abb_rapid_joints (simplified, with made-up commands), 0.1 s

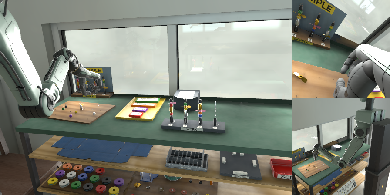R joints -19 19 95 -26 -84 39, 681 127 80, 5 -2 -100, 91 -41 5, 6, tips 22 39 129, 24 75 131, 8 53 89, -13 48 80. Torso joints 672. Base. Camera -364 -591 466, 88 35 -32, 35 -94 -6
MoveAbsJ [-19.3,19.4,95.1,-26.4,-83.8,39.2], v10, fine, tool0;
g_MoveTo 5.8;
Set_thumb [21.8,38.6,129.0];
Set_index [23.8,74.6,130.5];
Set_middle [8.2,52.5,89.4];
Set_ring [-13.4,48.4,79.8];
Set_torso [672.1];
Set_base [0.0,0.0,0.0];

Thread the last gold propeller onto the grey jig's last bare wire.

MoveAbsJ [-24.6,23.1,87.7,-30.3,-83.8,47.1], v400, fine, tool0;
g_MoveTo 5.5;
Set_thumb [21.9,38.4,129.0];
Set_index [23.8,74.5,130.4];
Set_middle [8.3,52.8,89.0];
Set_ring [-13.3,48.5,79.2];
